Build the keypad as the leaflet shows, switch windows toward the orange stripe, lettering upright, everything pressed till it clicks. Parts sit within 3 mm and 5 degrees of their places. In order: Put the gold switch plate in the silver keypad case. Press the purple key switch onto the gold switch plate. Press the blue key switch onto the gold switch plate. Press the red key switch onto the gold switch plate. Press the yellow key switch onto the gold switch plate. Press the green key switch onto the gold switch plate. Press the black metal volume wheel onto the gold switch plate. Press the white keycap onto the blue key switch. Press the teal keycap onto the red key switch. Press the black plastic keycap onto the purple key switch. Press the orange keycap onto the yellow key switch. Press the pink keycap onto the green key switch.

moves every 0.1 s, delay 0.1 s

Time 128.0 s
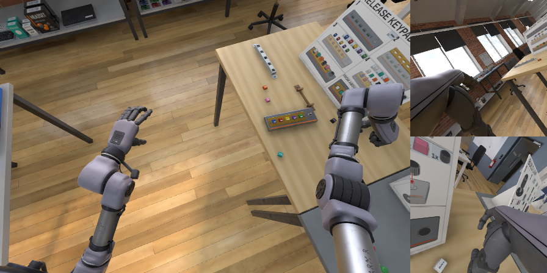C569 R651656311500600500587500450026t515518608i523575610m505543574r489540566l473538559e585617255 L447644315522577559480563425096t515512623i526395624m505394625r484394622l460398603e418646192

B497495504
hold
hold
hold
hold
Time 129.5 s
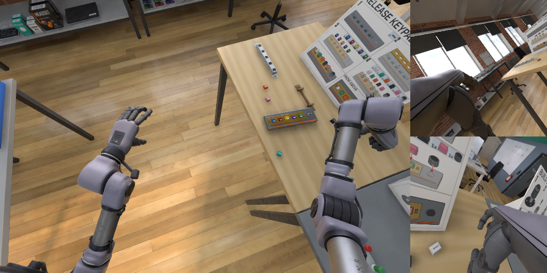C569 R647655306500600500598500483026t515518608i523575610m505543574r489540566l473538559e585630240 L447644315522577559480563425096t515512623i526395624m505394625r484394622l460398603e418646192

R486500482500481500500
R486501481500481501500
R486500480500480501500
R485500479500480500500
R485501479500480500500
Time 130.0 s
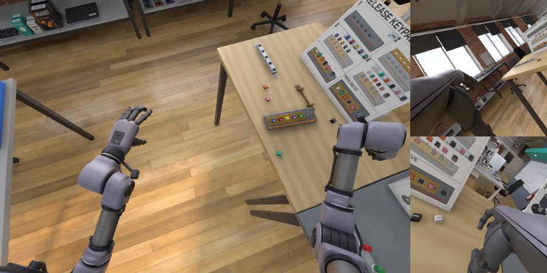C569 R639655296501600500598499518026t515518608i523575610m505543574r489540566l473538559e587639221 L447644315522577559480563425096t515512623i526395624m505394625r484394622l460398603e418646192

R485506480500480501500
R486510481500481501500
R487514482500480501500
R488515484500480501500
R490514486500480501500
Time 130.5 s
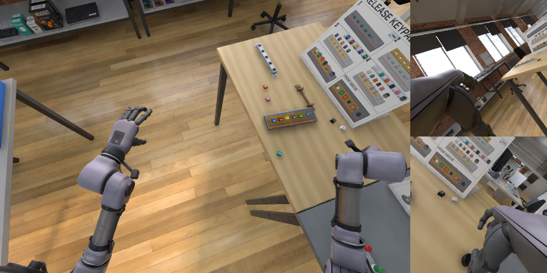C569 R632661286500600500586500551026t515518608i523575610m505543574r489540566l473538559e593640198 L447644315522577559480563425096t515512623i526395624m505394625r484394622l460398603e418646192

R492512489500481501500
R495509492501484500500
R497506495501487500500
R498503497500492501500
R499501499500497501500
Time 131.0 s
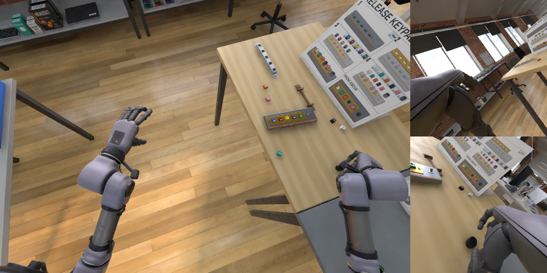C569 R629665282500600500570500571026t515518608i523575610m505543574r489540566l473538559e599635185 L447644315522577559480563425096t515512623i526395624m505394625r484394622l460398603e418646192

hold
hold
R500504502t500502500i500498500
R499508503t500506500i499495500
R498510503
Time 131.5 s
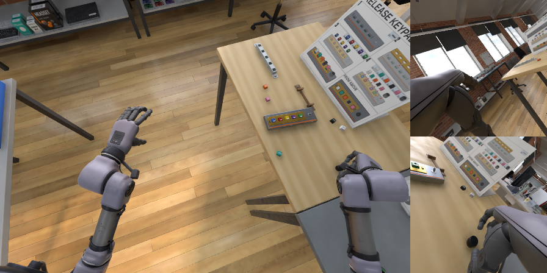C569 R629666283500600500570500572023t515520608i523573610m505543574r489540566l473538559e598636186 L447644315522577559480563425096t515512623i526395624m505394625r484394622l460398603e418646192

R499510501i499495500
R501508499i499495500
R501506499t500501500i499495500
Rt500501500i500495500
Rt500502500i500495500
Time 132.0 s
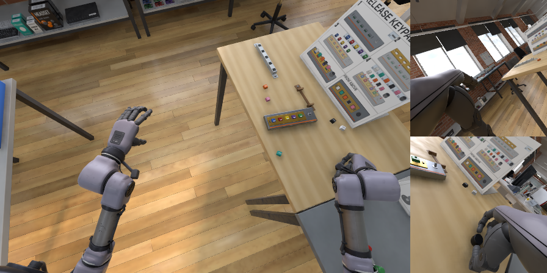C569 R629670283500600500570500572014t515525608i523565610m505543574r489540566l473538559e596638186 L447644315522577559480563425096t515512623i526395624m505394625r484394622l460398603e418646192

Rt500503500i500495500
Rt500504500i500495500
Rt500504500i500495500
Rt500501499i500498499
Rt501506497i500494496m500500498r500500498l500500498
Rt501510496i499491494m500500497r500500497
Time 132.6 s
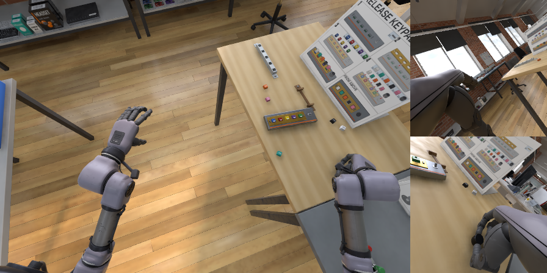C569 R629670283500600500570500572010t515527609i522560610m505543574r489540566l473538559e596638186 L447644315522577559480563425096t515512623i526395624m505394625r484394622l460398603e418646192

Rt501511496i499490494m500500497l500500497
Rt502512496i499488494m500500497r500500497
Rm500500497r500500497l500500498
R500498500m500500497l500500498
R500496500t503512496m500500497r500500497l500500498
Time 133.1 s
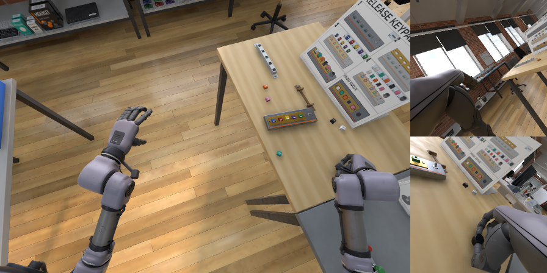C569 R629670283500600500570500572008t514528608i522559610m505544569r489540561l473538556e596638186 L447644315522577559480563425096t515512623i526395624m505394625r484394622l460398603e418646192

R500493500
R499489502500499500500m500500497r500501497l500501498
R497482509500495500500
R495476517500491500500m500500497r500501498l500501498
R491474528500487500500
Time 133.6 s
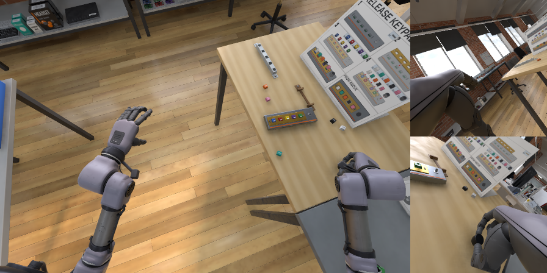C569 R628664285500600500567500575008t515528608i522559610m505544565r488541557l473539553e599636189 L447644315522577559480563425096t515512623i526395624m505394625r484394622l460398603e418646192

R488475537500484500500
R485484546500483500500m500501499r500502499l500501499
R483493550500483500500
R481499552500482500500
R482500552501482500500
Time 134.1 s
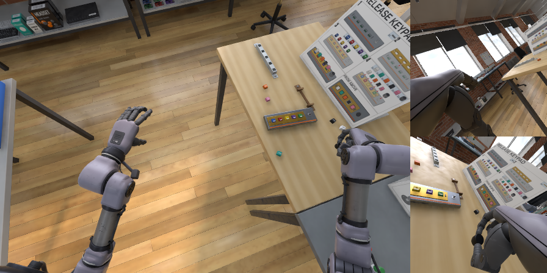C569 R621655306500600500543500590008t515528608i522559610m505545563r488543556l472540551e589640216 L447644315522577559480563425096t515512623i526395624m505394625r484394622l460398603e418646192

R483500551501483500500
R483500551500483500500
R484502547500483499500
R486505541501483499500
R490510529501485500500
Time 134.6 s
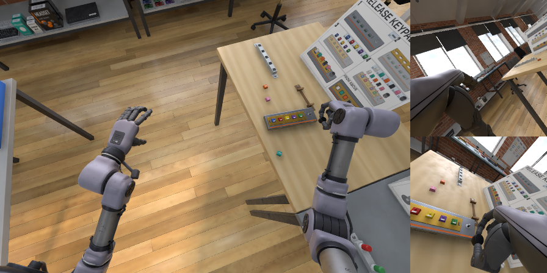C569 R612656332500600500513500599008t515529608i522559610m505545563r488543556l472540551e579634240 L447644315522577560480563425096t515512623i526395624m505394625r484394622l460398603e418646192

R493512520501488500500
R497509510500493500500
R499504503
R500501500
hold
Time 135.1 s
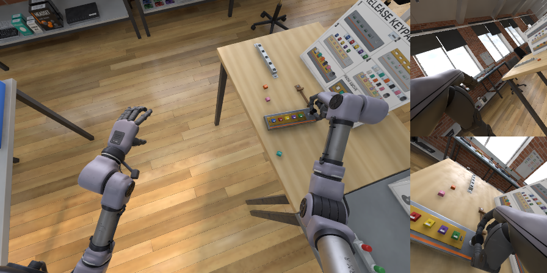C569 R610660339500600500498500600008t515529608i522559610m505545563r488543556l472540551e578630245 L447644315522577559480563425096t515512623i526395624m505394625r484394622l460398603e418646192

hold
R500503501
R500506501501501500500
R500507501
R500506500
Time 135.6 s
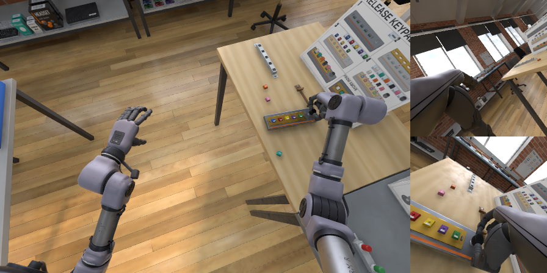C569 R610661340500600501499499600008t515529608i522559610m505545563r488543556l472540551e578631244 L447644315522577559480563425096t515512623i526395624m505394625r484394622l460398603e418646192

R500505500
R500505500
R500506499
R500506499
R500506499
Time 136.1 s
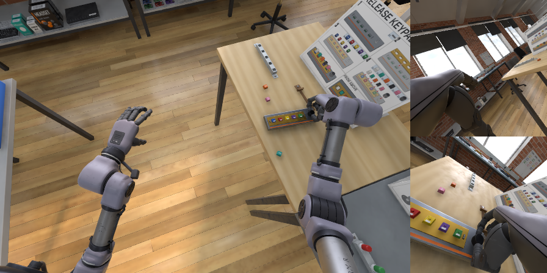C569 R610664339500600501499499600009t515528608i522559610m505545563r488543556l472540551e578631244 L447644315522577559480563425096t515512623i526395624m505394625r484394622l460398603e418646192

R499508498
R499509498499500500500
R498510497
R498510497
hold
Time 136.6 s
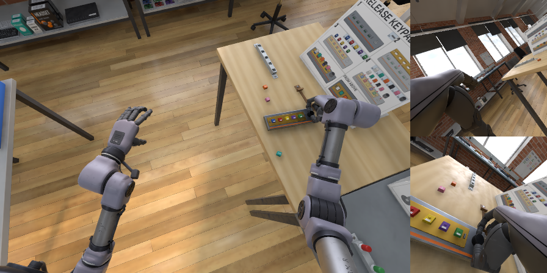C569 R610665339500600501499499600009t514528608i522559609m505545563r488543556l472540551e577632243 L447644315522577559480563425096t515512623i526395624m505394625r484394622l460398603e418646192

R499506498
R499503498
R499501499
R499500500
hold
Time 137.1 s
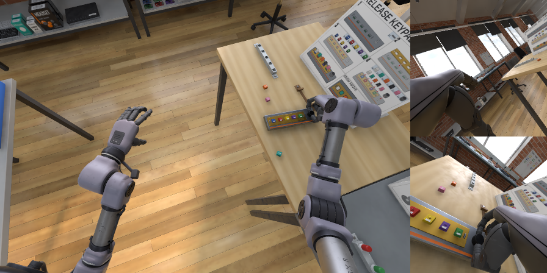C569 R610664339500600501499499600009t514528608i522559609m505545563r488543556l472540551e578631244 L447644315522577559480563425096t515512623i526395624m505394625r484394622l460398603e418646192

hold
R500500499t502506498i499494497
R500499499t500500499i500499500
R500499500t500499500i500501500
R500498500t500499500
R500496500t500499500i500501499
R500493500t500498500
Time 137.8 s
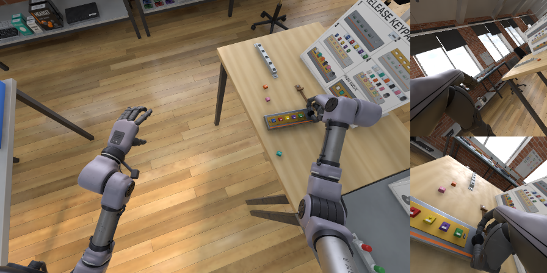C569 R610664339500600500499500600011t514527608i522561610m505545563r488543556l472540551e578631244 L447644315522577559480563425096t515512623i526395624m505394625r484394622l460398603e418646192

R500489500t500495500i500505499m500500501
R500486500t500492502i501512500m500499505r500498504l500499504
R500485500t501493500m500500506r500497506
R500485500t501497500m500500506r500498507l500499505
R500490500t501501499i500502500m500500506r500499506l500499504
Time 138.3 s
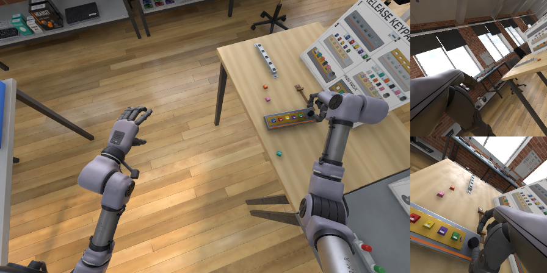C569 R610658339500600500499500600025t515519609i523572609m505544568r489540560l473539555e578630245 L447644315522577559480563425096t515512623i526395624m505394625r484394622l460398603e418646192

Rm500499505r500500504l500499504
hold
R501500500m500500502r500500501
Rr500500501
hold
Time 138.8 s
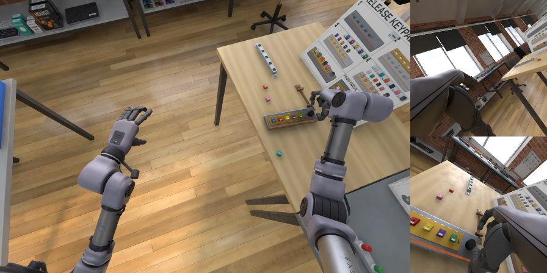C569 R610656339500600500499500600023t515520608i523573609m505543574r489540565l473538559e579630245 L447644315522577559480563425096t515512623i526395624m505394625r484394622l460398603e418646192

Rt500500501i500501502
Rt500495508i501507510
Rt499484515i501519516
Rt500473514i502525513
Rt500474507i502520505
hold
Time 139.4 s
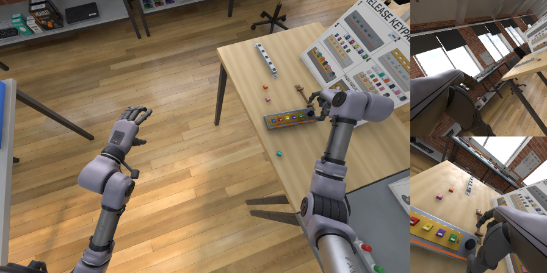C569 R610656339500600500499500600056t515500624i525597626m505544574r489540566l473538559e579630245 L447644315522577559480563425096t515512623i526395624m505394625r484394622l460398603e418646192

Rt500493498i500505498
Rt500497499
hold
hold
R504499498500504500500t500509502i500499500
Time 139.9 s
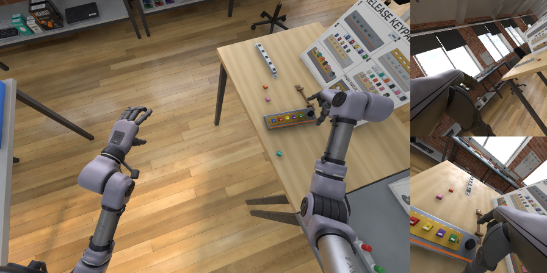C569 R610656339500600500499500600070t515488623i525601626m505544574r489540566l473538559e579630245 L447644315522577559480563425096t515512623i526395624m505394625r484394622l460398603e418646192

R509499496500509500500t500513502i499496500
R516499493500514500500t500515501i499493499
R521500491500517500500t500511500i499495499
R527500488500519500500t500509499i500497498
R529501487500518500500t500509500i500496499
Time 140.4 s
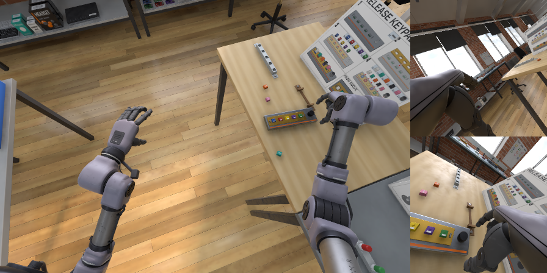C569 R618655336499600500524500597047t515506624i525591626m505544574r489540566l473538559e581631242 L447644315522577559480563425096t515512623i526395624m505394625r484394622l460398603e418646192

R533500486500518500500t500511500i499493500
R534500485500518499500t500512500i499491500
R534500485500518499500i499490500
R531502486500518500500t500501500i499489500
R528508487500518500500t500499500i500495500
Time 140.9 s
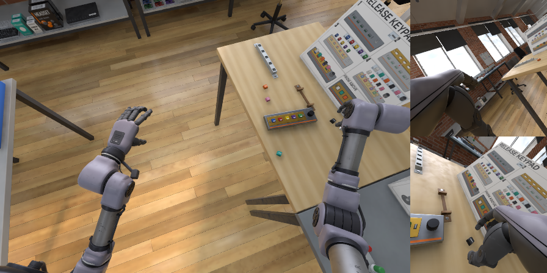C569 R635656328500600501553500585027t515519624i523578626m505544574r489540566l473538559e587630238 L447644315522577559480563425096t515512623i526395624m505394625r484394622l460398603e418646192

R525514489499518500500t500501500i500495500
R518515492499515500500i500497500
R512511495500512499500t500501500i499496500
R506506497500507499500t500508499i499490498m500500498r500500498l500500499
Rt500501500i500498500m500499500r500499500l500500501
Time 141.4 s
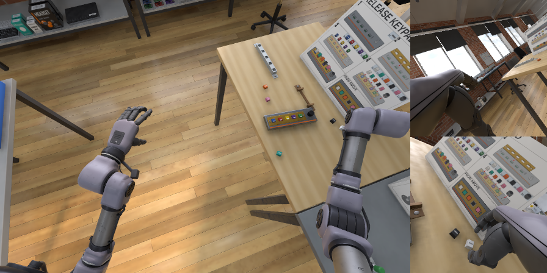C569 R644662324500600500572500570022t515520624i523571626m505544574r489540566l473538559e588630237 L447644315522577559480563425096t515512623i526395624m505394625r484394622l460398603e418646192

Ri500502500m500500501r500500501
Rm500500501r500500501l500500501
R500500501t500501500i500498500
R499503502500499500500t500505500i500495500
R499507502500498500500
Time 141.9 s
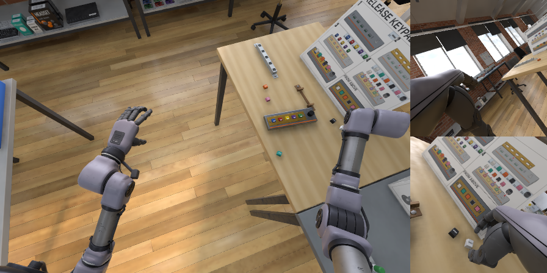C569 R644662325500600500572500570019t515522624i522569626m505543574r489540566l473538560e588630237 L447644315522577559480563425096t515512623i526395624m505394625r484394622l460398603e418646192

R499510501500498500500t500505500i500495500
R499511500500498500500t500504500i500495500
R500509500t500504500i500495500
R500505500t500504500i500495500
R500502500t500504500i500495500
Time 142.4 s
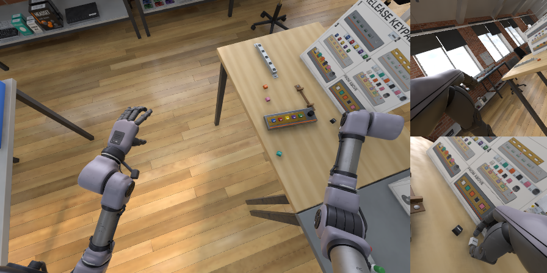C569 R644666325500600500570500572009t515529624i522562626m505543574r489540566l473538560e587631237 L447644315522577559480563425096t515512623i526395624m505394625r484394622l460398603e418646192

Rt500504500i500495500
Rt500504500i500494500
Rt500501500i500498500
Rt501506498i500493497m500500499r500500499l500500499
Rt501512496i499489495m500500497r500500497l500500497
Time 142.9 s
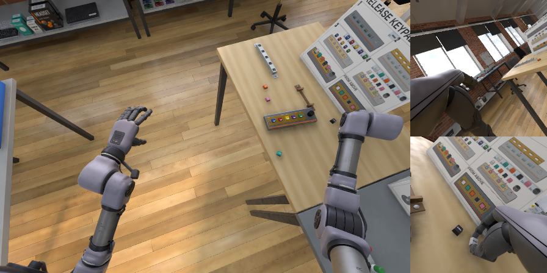C569 R644666325500600500570500572004t515531625i521558626m505544574r489540566l473538560e587631237 L447644315522577559480563425096t515512623i526395624m505394625r484394622l460398603e418646192

Rt502515495i499486494
Ri499487495m500500497r500500497
Ri499486495m500500497r500500497l500500498
Rm500500497l500500498
Rm500500497r500500497l500500498
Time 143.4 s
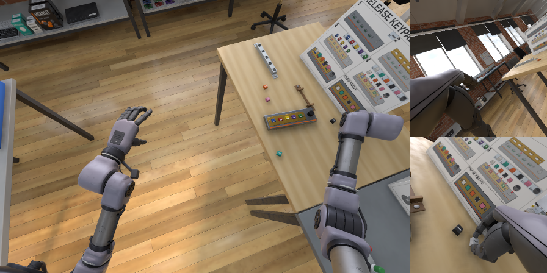C569 R644666325500600500570500572002t514533624i521557626m505544569r489540561l473538556e587631237 L447644315522577559480563425096t515512623i526395624m505394625r484394622l460398603e418646192

Ri499486494m500500497r500501497l500500498
hold
R500499500m500500497r500501497l500501498
R500497500
R500493500
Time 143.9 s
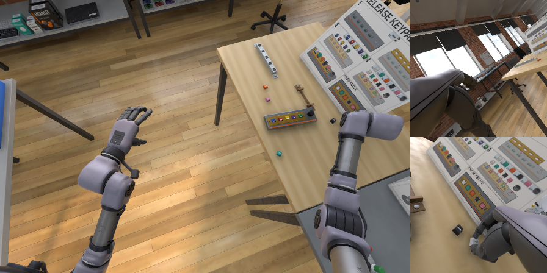C569 R644666325500600500570500572002t513533624i521557625m505544565r488541557l473539553e587631237 L447644315522577559480563425096t515512623i526395624m505394625r484394622l460398603e418646192

R499489499500499500500t504514496m500501498r500501499l500501498
R491482494500495500500
R480477488500491500500
R467480479500487500500
R458486473500485500500
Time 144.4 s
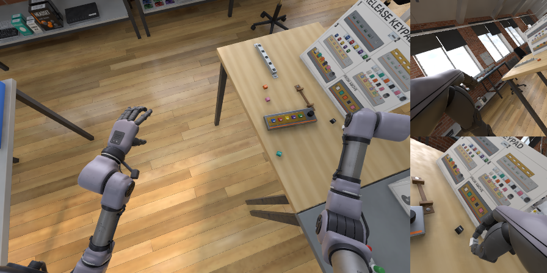C569 R636657320501600501561499579003t514533624i521556625m505545563r488542556l472539551e588634230 L447644315522577559480563425096t515512623i526395624m505394625r484394622l460398603e418646192

R454494470500483501500
R455498471499483501500
R464500477499485501500
R474500485499488501500
R486500492500493501500
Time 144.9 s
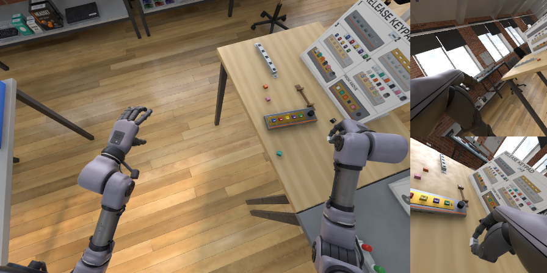C569 R617655308501600500539499592003t514533624i521556625m505545563r488542556l472539551e586641215 L447644315522577559480563425096t515512623i526395624m505394625r484394622l460398603e418646192

R495500497500497501500t505514496r500501500l500501499
hold
hold
B500501505
B498505518
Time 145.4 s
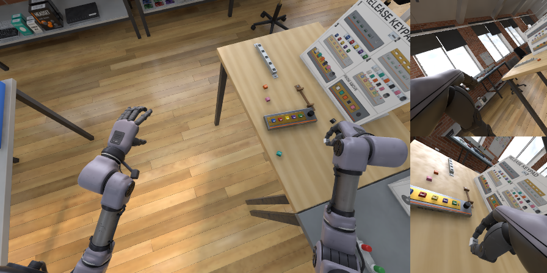C569 R615655307500600500536499593003t515532624i521556625m505545563r488543556l472540550e587642214 L447644315522577559480563425096t515512623i526395624m505394625r484394622l460398603e418646192

B495510536
B492515553
B491517562
B491518563
B492516558
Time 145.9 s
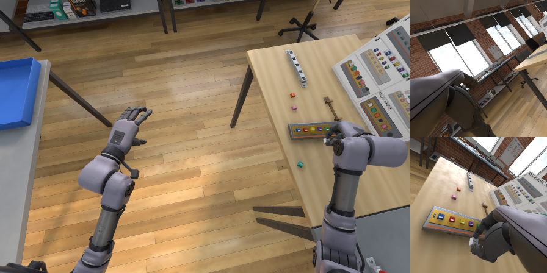C569 R615655307500600500536500593003t515532624i521556625m505545563r488543556l472540550e586642214 L447644315522577559480563425096t515512623i526395624m505394625r484394622l460398603e418646192

B494512543
B497507525
hold
hold
hold
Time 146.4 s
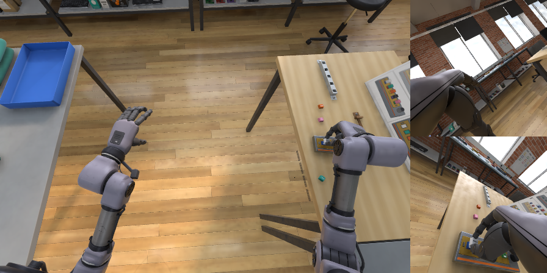C569 R615655307500600500536500593003t515532624i521556625m505545563r488543556l472540550e586642214 L447644315522577559480563425096t515512623i526395624m505394625r484394622l460398603e418646192

hold
hold
hold
hold
R499500501
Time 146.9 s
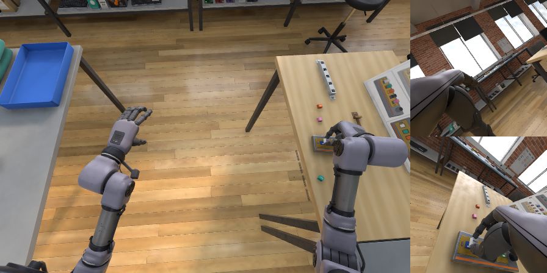C569 R615655307500600500536500593003t515532624i521556625m505545563r488543556l472540550e587642213 L447644315522577559480563425096t515512623i526395624m505394625r484394622l460398603e418646192

R498500501
hold
hold
hold
R500503500500497500500
R500506500500494500500
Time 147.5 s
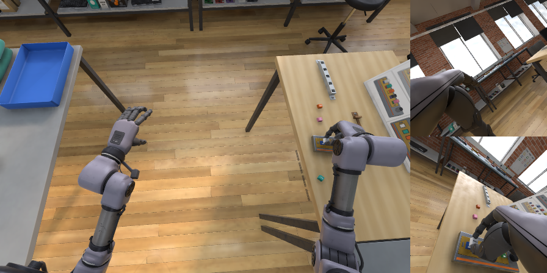C569 R615655307500600501535499594003t515532624i521556625m505545563r488543556l472540550e586642214 L447644315522577559480563425096t515512623i526395624m505394625r484394622l460398603e418646192

R500507499500495500500
R500507499
R500507500
R500507500
R500506500
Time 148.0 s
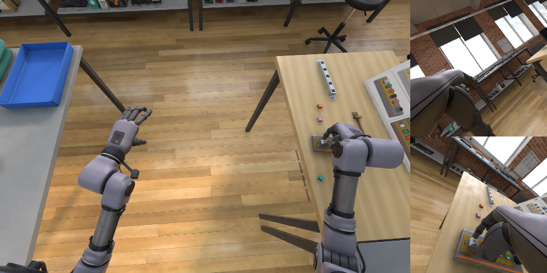C569 R615659307500600501531499595003t515532624i521556625m505545563r488543556l472540550e587642212 L447644315522577559480563425096t515512623i526395624m505394625r484394622l460398603e418646192

R499507499
R499509498
R499510497
Ri499488495
hold
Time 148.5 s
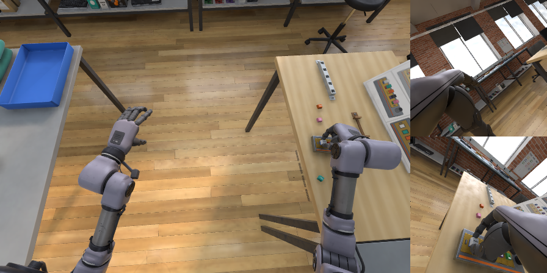C569 R615659307500600501531499595003t515532624i521556625m505545563r488543556l472540550e586642211 L447644315522577559480563425096t515512623i526395624m505394625r484394622l460398603e418646192

R499506498
R499503499
R499502499
R500501499
hold
hold
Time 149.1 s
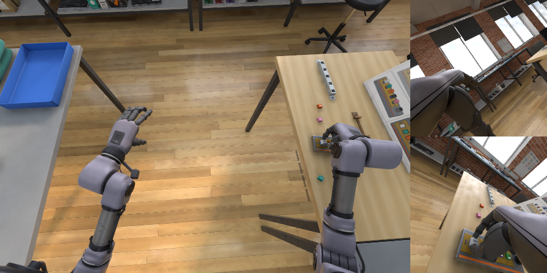C569 R615659307500600501531499595003t515532624i521557625m505545563r488543556l472540550e587642212 L447644315522577559480563425096t515512623i526395624m505394625r484394622l460398603e418646192

R500501500t502511497i499490497
R500500500t501504499i500497499
Rt500499500i500500499
R500499500i500500499
R500496500t500499500i500501500
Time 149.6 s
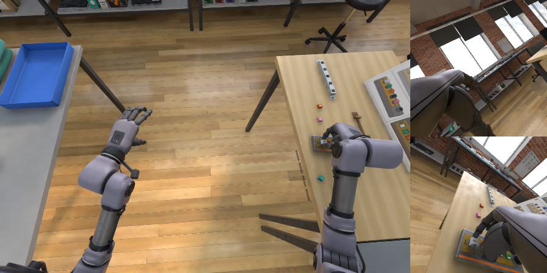C569 R615659307500600500531500595006t515531624i521558625m505545563r488543556l472540550e587642212 L447644315522577559480563425096t515512623i526395624m505394625r484394622l460398603e418646192

R500493500t500499500
R500489500t500497500i500503500
R501488499t501493500i501508500m500499503r500499503l500499503
R507492494500501500500t500491500i501511500m500499507r500498506l501498505
R515498488500503500500t500492500i501511500m500498507r500497507l501497506
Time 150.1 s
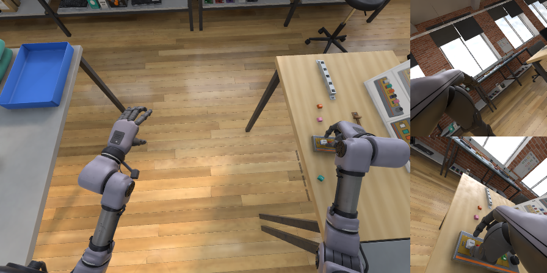C569 R616654307500600501531499595015t515525624i522566625m505544566r488542559l472539553e589640212 L447643315522577559480563425096t515512623i526395624m505394625r484394622l460398603e418646192

R525502479499505500500m500500506r500498506l500498505
R531503474500506500500m500500505r500499504l500499504
R535503472500506500500
R535502472500506500500r500500502
R527502477500505500500r500500501l500500501
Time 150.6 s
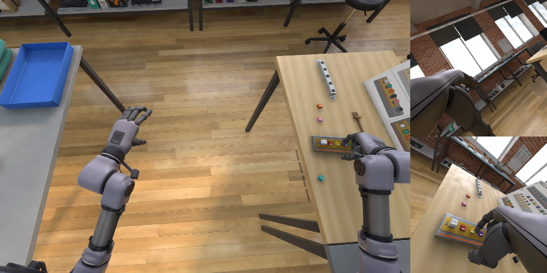C569 R631655294500600500541500591023t515520624i523573625m505543574r489540565l473537559e607629194 L447644315522577559480563425096t515512623i526395624m505394625r484394622l460398603e417646192

R519502484500504500500
R510502492
hold
hold
hold
Rt500499500i500502501
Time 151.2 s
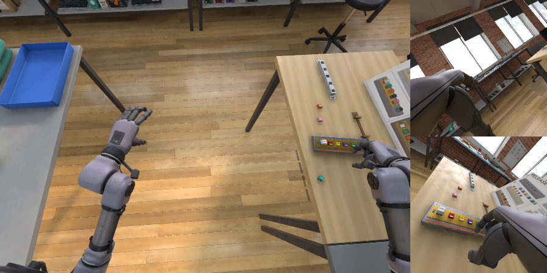C569 R636656290500600500544500590023t515520624i523573625m505543574r489540566l473537559e613623188 L447644315522577559480563425096t515512623i526395624m505394625r484394622l460398603e418646192

Rt500493501i501509502
Rt500481502i502519502
Rt501476500i503527499
Rt501476498
Rt500484497i501513497
hold
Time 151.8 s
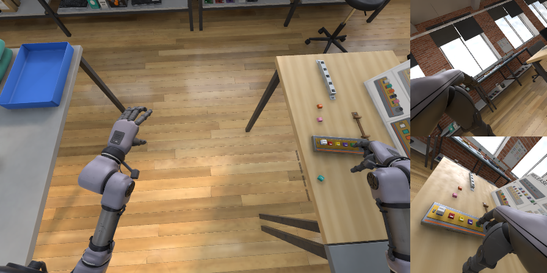C569 R636656290500600500544500590064t515493624i526601626m505543574r489540566l473537559e613623188 L447644315522577559480563425096t515512623i526395624m505394625r484394622l460398603e418646192

hold
hold
R491499494501505500500t500504501i499493501
R481498488500510501500t500508501i499489501
R467499480500515501500t500510501i499488501
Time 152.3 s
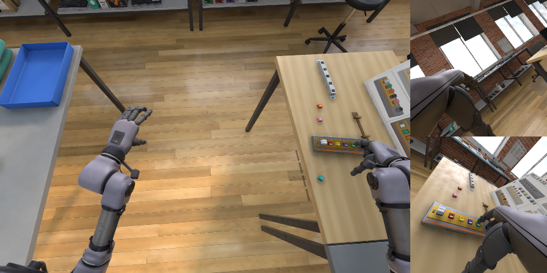C569 R634656288500600501548499588067t515490624i525600625m505543574r489540566l473537559e612624185 L447644315522577559480563425096t515512623i526395624m505394625r484394622l460398603e418646192

R459502477500518500500t500511500i499489497
R456512475500519500500t500510497i499490492
R457523475499519500500t500511492i499490488
R464526479499517500500t500511488i499491487
R474521486499513500500t500510487i499490492
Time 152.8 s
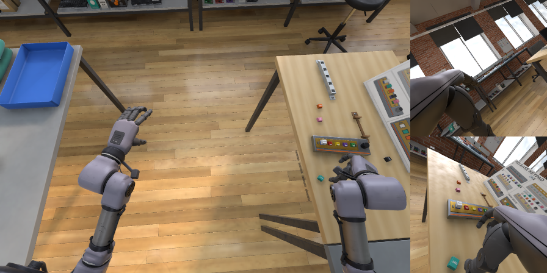C569 R614661277500600501573499569039t515508619i524581616m505543574r489540566l473537559e584644183 L447644315522577559480563425096t515512623i526395624m505394625r484394622l460398603e418646192

R487513493499508500500t500510491i500496496
Rt500504496i500497499
Rt500503499i500497500
Rt500502500i500499500
Rt501505499i500497499m500500499r500500499l500500499
